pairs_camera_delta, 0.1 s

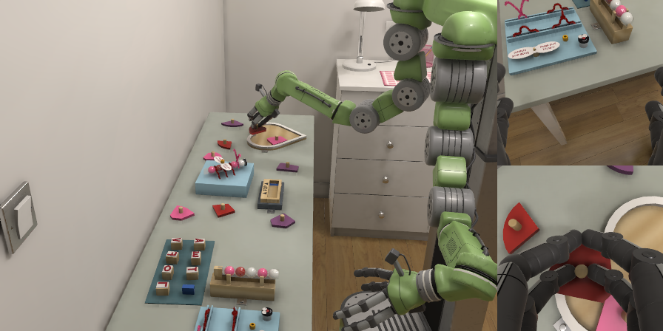R 24 -170 2118, -44 48 76, 72 -32 62, 0, tips 18 -5 146, 18 8 146, -18 13 147, -18 -12 147. L 217 278 1127, -77 31 55, 43 -39 82, 126, tips 18 74 147, 18 -74 147, -18 -74 147, -18 74 147. Base. Camera 899, -1 -89 -45

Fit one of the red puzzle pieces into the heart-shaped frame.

R: position x=+3 y=-3 z=+9 rotation rx=+0.1 ry=+8.7 rz=+4.3 thumb thumb_x=+0 thumb_y=+2 thumb_z=-1 index index_x=+0 index_y=-4 index_z=-2 middle middle_x=+0 middle_y=-7 middle_z=-3 ring ring_x=+0 ring_y=+7 ring_z=-2 | L: rotation rx=+0.0 ry=+0.0 rz=+0.1 | base forward=+0 left=+0 turn_left=+0.0
